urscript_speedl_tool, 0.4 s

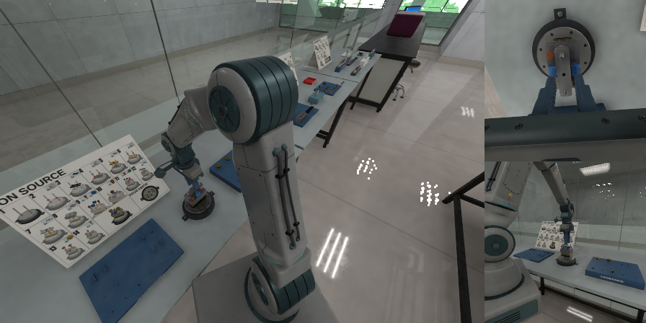R -191 548 420, 1 100 3, -78 -1 62, 25. Base. Camera 698, 0 71 71, 100 0 0

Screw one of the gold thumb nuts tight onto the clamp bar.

speedl(in_tool([-0.175, 0.062, -0.031, 0.01, 0.01, 0.00]), a=5)
rq_move(159)
set_base([0.000, 0.000, 0.000])
